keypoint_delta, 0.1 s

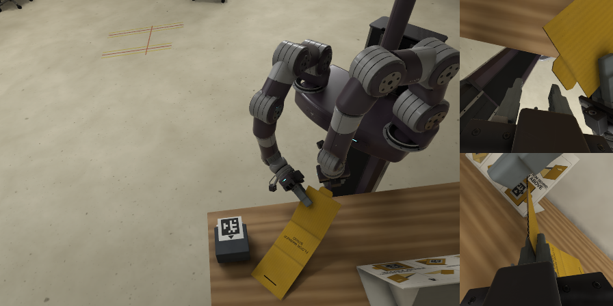R 205 941 566, 54 25 -80, -51 -66 -55, 5. L 289 867 605, 25 92 30, -97 26 3, 43. Base. Camera 1075, -6 75 66, 100 9 0

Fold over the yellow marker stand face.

R496489497506501505509512507 L499483498518497487469509499 B500500500
